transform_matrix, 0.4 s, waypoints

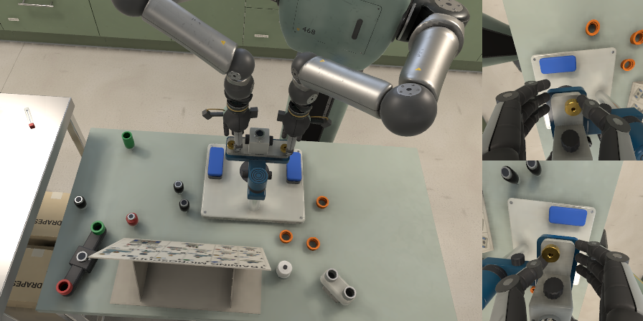R 339 -164 187, 1 0 -100, -85 -53 -1, 42, tips 0 -32 146, 23 28 147, 0 28 147, -23 28 147. L 282 -7 186, 1 1 -100, 98 20 1, 42, tips 0 32 145, 23 -28 147, 0 -28 147, -23 -28 147. Base. Camera 1007 96 1182, -51 -18 -84, -40 91 5
right matrix: 0.527 -0.850 0.015 0.339 -0.850 -0.527 0.003 -0.164 0.005 -0.014 -1.000 0.187; gripper: 0.042; thumb: 0.000 -0.032 0.146; index: 0.023 0.028 0.147; middle: 0.000 0.028 0.147; ring: -0.023 0.028 0.147
left matrix: -0.203 0.979 0.005 0.282 0.979 0.203 0.009 -0.007 0.008 0.007 -1.000 0.186; gripper: 0.042; thumb: 0.000 0.032 0.145; index: 0.023 -0.028 0.147; middle: 0.000 -0.028 0.147; ring: -0.023 -0.028 0.147
base: 0.000 0.000 0.000

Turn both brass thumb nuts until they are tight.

right matrix: 0.525 -0.851 0.007 0.364 -0.851 -0.525 0.001 -0.185 0.003 -0.006 -1.000 0.187; gripper: 0.039; thumb: 0.000 -0.029 0.145; index: 0.023 0.028 0.146; ring: -0.023 0.028 0.146
left matrix: -0.193 0.981 -0.007 0.299 0.981 0.193 0.001 -0.036 0.003 -0.007 -1.000 0.186; gripper: 0.039; thumb: 0.000 0.028 0.145; index: 0.023 -0.027 0.146; ring: -0.023 -0.028 0.146
base: 0.000 -0.001 -0.001
